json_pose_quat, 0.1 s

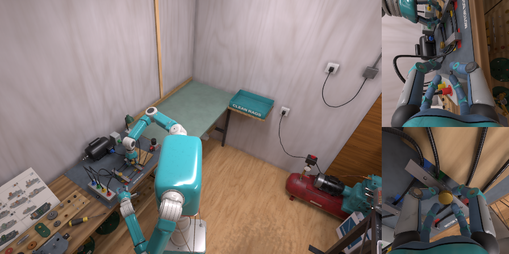R 388 -249 911, 0 1 -100, -86 52 0, 38, tips 0 -26 123, 25 0 123, 0 25 123, -25 0 123. L 385 16 945, 43 -84 -34, -79 -17 -59, 27, tips 0 20 123, 20 0 123, 0 -20 123, -20 0 123. Base. Camera -60 821 2226, 1 -76 -65, -100 -5 4
{"right": {"position": [0.388, -0.249, 0.911], "rotation": [0.004, -0.492, 0.870, 0.002], "gripper": 0.038, "thumb": [0.000, -0.026, 0.123], "index": [0.025, 0.000, 0.123], "middle": [0.000, 0.025, 0.123], "ring": [-0.025, 0.000, 0.123]}, "left": {"position": [0.385, 0.016, 0.945], "rotation": [0.119, 0.518, -0.632, 0.563], "gripper": 0.027, "thumb": [0.000, 0.020, 0.123], "index": [0.020, 0.000, 0.123], "middle": [0.000, -0.020, 0.123], "ring": [-0.020, 0.000, 0.123]}, "base": [0.000, 0.000, 0.000]}

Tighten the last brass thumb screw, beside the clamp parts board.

{"right": {"position": [0.388, -0.250, 0.911], "rotation": [0.003, -0.672, 0.740, 0.003], "thumb": [0.000, -0.025, 0.123], "index": [0.026, 0.000, 0.123]}}
